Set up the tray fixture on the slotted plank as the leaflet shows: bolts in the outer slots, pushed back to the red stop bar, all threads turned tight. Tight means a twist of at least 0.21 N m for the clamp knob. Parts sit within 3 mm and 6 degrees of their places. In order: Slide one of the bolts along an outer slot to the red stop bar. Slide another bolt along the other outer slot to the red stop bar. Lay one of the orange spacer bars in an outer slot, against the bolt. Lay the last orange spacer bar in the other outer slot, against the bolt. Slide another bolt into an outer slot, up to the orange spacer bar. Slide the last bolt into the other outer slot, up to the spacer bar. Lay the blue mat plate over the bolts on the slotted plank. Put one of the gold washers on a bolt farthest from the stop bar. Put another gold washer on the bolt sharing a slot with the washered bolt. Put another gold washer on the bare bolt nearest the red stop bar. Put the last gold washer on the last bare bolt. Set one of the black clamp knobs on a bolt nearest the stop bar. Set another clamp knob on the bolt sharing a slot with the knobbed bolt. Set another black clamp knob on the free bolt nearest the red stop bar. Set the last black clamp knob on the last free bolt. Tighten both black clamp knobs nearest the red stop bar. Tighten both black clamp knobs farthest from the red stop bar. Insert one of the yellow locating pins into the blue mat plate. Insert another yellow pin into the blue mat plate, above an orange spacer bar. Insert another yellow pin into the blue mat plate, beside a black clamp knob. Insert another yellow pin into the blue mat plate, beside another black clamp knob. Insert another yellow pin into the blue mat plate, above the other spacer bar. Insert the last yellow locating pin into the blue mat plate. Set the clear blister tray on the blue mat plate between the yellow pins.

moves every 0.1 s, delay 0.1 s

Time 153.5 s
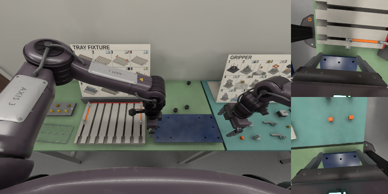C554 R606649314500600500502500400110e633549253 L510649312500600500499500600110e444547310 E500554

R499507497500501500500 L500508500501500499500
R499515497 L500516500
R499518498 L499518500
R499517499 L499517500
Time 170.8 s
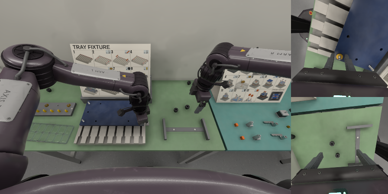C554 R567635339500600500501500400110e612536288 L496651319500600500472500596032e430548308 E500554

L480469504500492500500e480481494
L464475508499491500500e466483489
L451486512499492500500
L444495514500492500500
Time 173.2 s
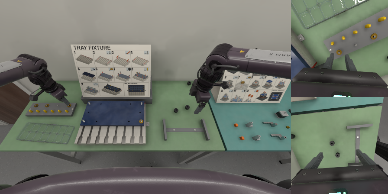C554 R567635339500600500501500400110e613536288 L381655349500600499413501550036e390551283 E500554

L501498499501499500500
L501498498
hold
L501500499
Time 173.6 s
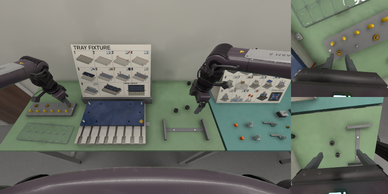C554 R567635339500600500501500400110e613536288 L381655349500600500413500549036e390551282 E500554

L502508499
L502516499
L501515498
L501509498500501500464
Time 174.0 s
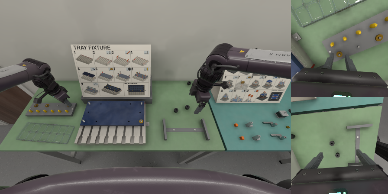C554 R567635339500600500501500400110e613536288 L381660349500600500413500549036e391553284 E500554

L501504499
hold
L501499498
hold
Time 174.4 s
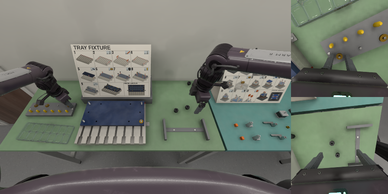C554 R567635339500600500501500400110e613536288 L381662349500600500413500549022e391554284 E500554

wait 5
L501498498
hold
hold
hold
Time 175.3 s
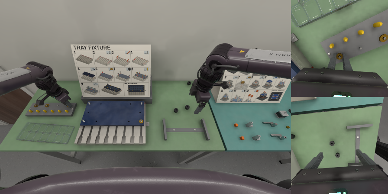C554 R567635339500600500501500400110e613536288 L381662349500600500413500549020e391554284 E500554

L501483499500498500500
L502467499500496500500
L507460498500495500500
L516462497500495500500
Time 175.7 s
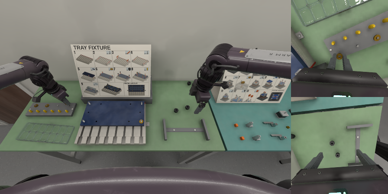C554 R567635339500600500501500400110e613536288 L382651349500600500411500545019e388549281 E500554

L533471498499496500500e501487501
L548482499499497500500e506491507
L557491499500497500500e507496509
L561497499500497500500e510500513
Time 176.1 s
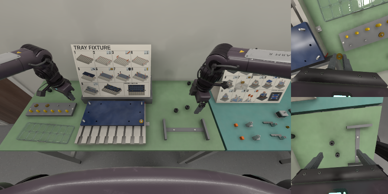C554 R567636339500600500501500400110e613536288 L401642349500600500408500540019e388545281 E500554

L561499498500497500500e516502518
L561499498500497500500e517502519
L560498498e522502522
L560499498500498500500e524501523
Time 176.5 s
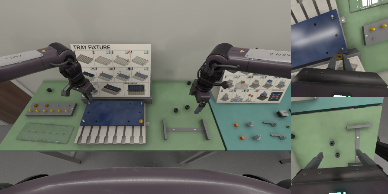C554 R567635339500600500501500400110e613536288 L428641349500600500407500536019e395545288 E500554

L560499498500497499500e526503523
L560499498500497499500e529504523
L560499498500497500500e534503524
L560499498500497500500e541497524
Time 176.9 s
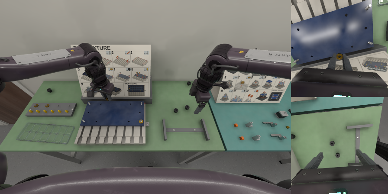C554 R567636339500600500501500400110e613536288 L455642349500600500405500532019e407546298 E500554

L560498499500497500500e543495522
L560498499501497499500e546500519
Re498501502 L559499498501497499500e546506516
L557499498500498500500e549506513
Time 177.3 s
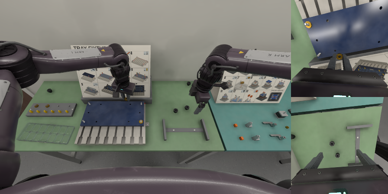C554 R567636339500600500501500400110e612536288 L481642349500600500404500527019e426546307 E500554

L546499497500498500500e542499509
L534497499e532495505
L516499499e518499502
hold
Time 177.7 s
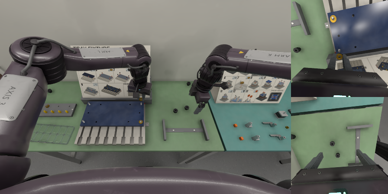C554 R567636339500600500501500400110e612536288 L497642349500600500403500525019e439545309 E500554

L498499499
hold
hold
hold
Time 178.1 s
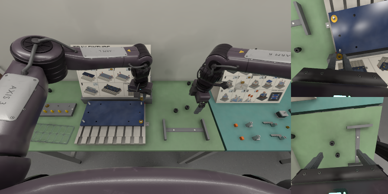C554 R567636339500600500501500400110e612536288 L497641349500600500403500525019e440545309 E500554

L498499498
hold
hold
hold
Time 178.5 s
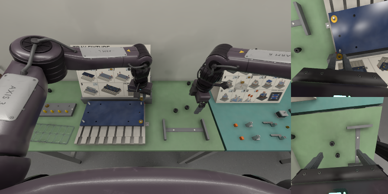C554 R567636339500600500501500400110e612536288 L497641349500600500403500525019e439545309 E500554

L499500499
hold
L498506498
L497516496
L497520495
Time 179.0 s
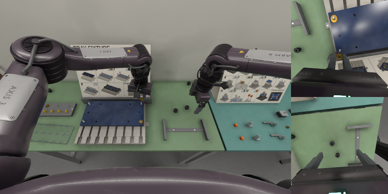C554 R567636339500600500501500400110e612536288 L496644349500600500403500525019e439547309 E500554

L498513497
L499506498
hold
hold
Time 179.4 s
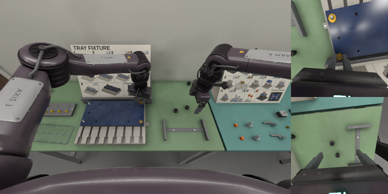C554 R567636339500600500501500400110e612536288 L496649348500600500403500525019e439550309 E500554

hold
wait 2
L498499499
hold
L499499499
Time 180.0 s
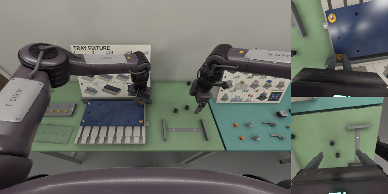C554 R567636339500600500501500400110e612536288 L496649348500600500403500525019e439549309 E500554

hold
L499499499
hold
L499503499
L499506499
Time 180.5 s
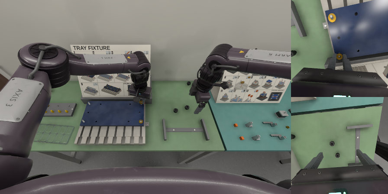C554 R567636339500600500501500400110e612536288 L496650348500600500403500525019e439550309 E500554

L499508498
L499508498500500500513
L498505499
hold
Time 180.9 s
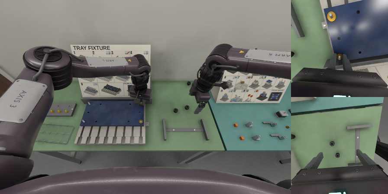C554 R567636339500600500501500400110e612536288 L496653348500600500403500525019e440552309 E500554

hold
L499499498
hold
R499499498 L499497499
